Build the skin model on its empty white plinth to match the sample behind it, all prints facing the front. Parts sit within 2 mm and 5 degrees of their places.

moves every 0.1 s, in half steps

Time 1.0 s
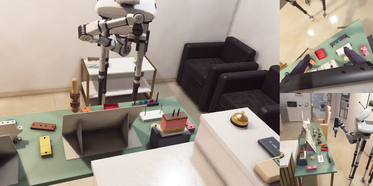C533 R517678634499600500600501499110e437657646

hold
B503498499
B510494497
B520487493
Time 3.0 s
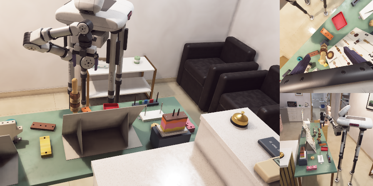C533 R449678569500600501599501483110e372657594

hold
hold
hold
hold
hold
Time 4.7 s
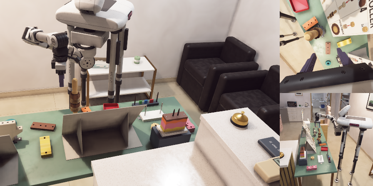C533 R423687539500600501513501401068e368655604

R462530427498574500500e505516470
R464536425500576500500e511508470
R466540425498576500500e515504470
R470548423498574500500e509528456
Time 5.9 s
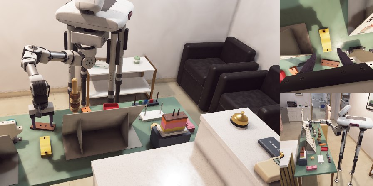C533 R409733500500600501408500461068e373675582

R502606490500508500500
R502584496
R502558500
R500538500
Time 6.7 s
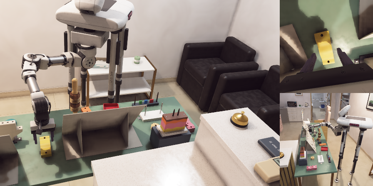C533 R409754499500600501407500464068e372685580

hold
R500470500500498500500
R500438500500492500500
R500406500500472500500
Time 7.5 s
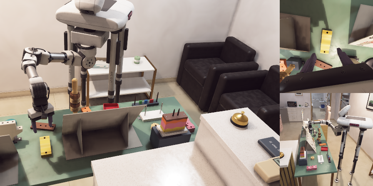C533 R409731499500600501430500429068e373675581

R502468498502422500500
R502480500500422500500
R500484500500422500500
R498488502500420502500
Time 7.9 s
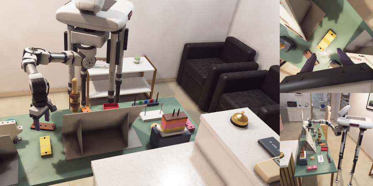C533 R409726499500600501477501403068e374676581

R502492500500420500500
R502496500500422500500
R500498500500422500500
R500502500500422500500
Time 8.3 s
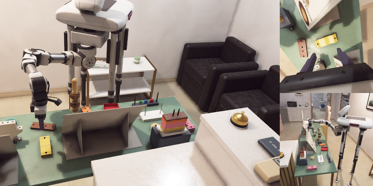C533 R409724499500600501531501405068e374677580

R500504500502420500500
R500508500502420500500
R500512500500422500500
R500516500500422500500
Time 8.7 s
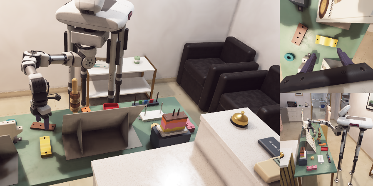C533 R409726499500600501576501435068e373680580

R500520500500422500500
R502528500500422500500
R502538502500422500500
R500556502500422500500
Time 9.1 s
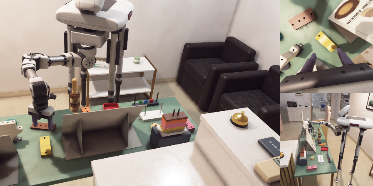C533 R409731499500600501599500484068e372684579

R500574500500424500500
R500598500500436500500
R502612500500452500500
R500608502500472500500
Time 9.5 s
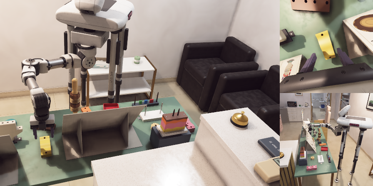C533 R410749499500600501596500529068e371694579

R500590500500486500500
R500562500
R500540500
R500520500
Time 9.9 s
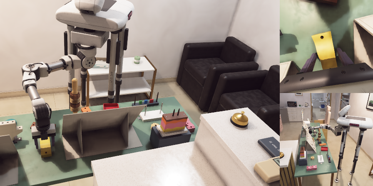C533 R410764499500600501594500535068e371701579

R500508500500500500471
hold
hold
hold
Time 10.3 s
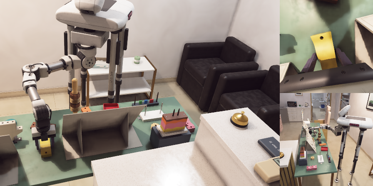C533 R410765499500600501594499535056e371702579

hold
hold
hold
hold
R500468500
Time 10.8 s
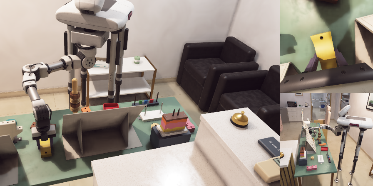C533 R410765499500600502594500535050e371702579

R500432500
R500392502
R500374504
R500362504500502500500
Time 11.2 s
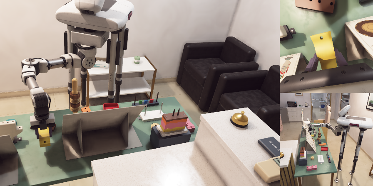C533 R409743500500600501594500535050e371692580

R502360508
R504360512
R506360518
R513362526
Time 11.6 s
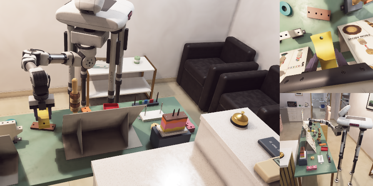C533 R410715502500600501594500534050e373678581

R519366536
R531374547
R543384559
R562402573
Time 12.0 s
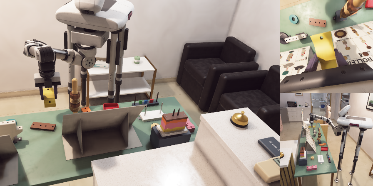C533 R417690512500600501594500534050e376665584

R574418582
R586440590
R594456592
R602474592
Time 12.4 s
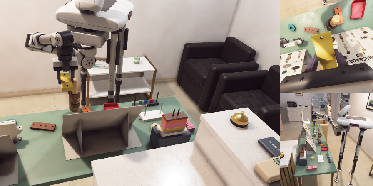C533 R435678530499600501594501534050e377657588

R608484589
R612498587e526470497
R616508583e533484477
R618526577e539500459
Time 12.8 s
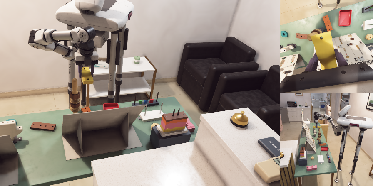C533 R457678547499600500594501534050e383651587

R616544565e545520439
R599572548e542536435
R581594532500498498500
R550602517
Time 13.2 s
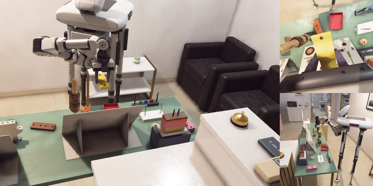C533 R476693556498600500594501535050e391656576

R526592505
R510568500
R504544498
R502520500
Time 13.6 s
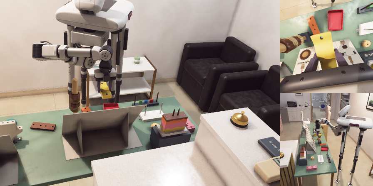C533 R478705556499600500594501535050e391662572

hold
hold
hold
B497502503
B488507511
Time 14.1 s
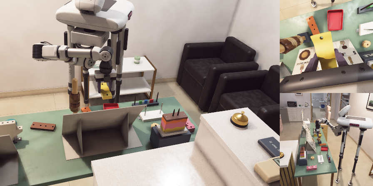C533 R479706557499600500594500535050e392662572

B474515523
B461522536
B451527545
B446529550
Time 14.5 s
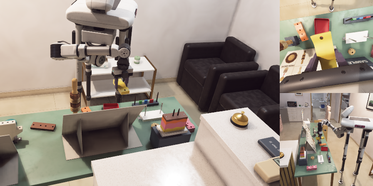C533 R504706575499600500589501545050e412662580

B445530551
B448529548
B455525542
R498500498 B465519532
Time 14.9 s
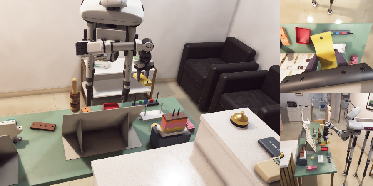C533 R534705602499600500583501556050e443662595

B478512521
hold
hold
hold
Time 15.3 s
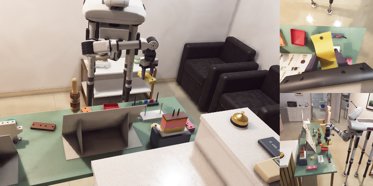C533 R538706607499600500581501558050e451662600

hold
hold
hold
hold
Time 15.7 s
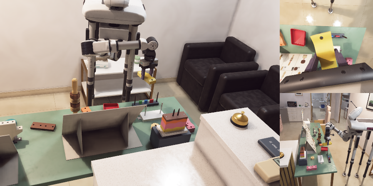C533 R538706607499600500581501558050e451662600

R508512492500522500500e506504496
R516524484500544500500e514520486
R521536475500564500500e518514488
R525540471500574500500e518506492
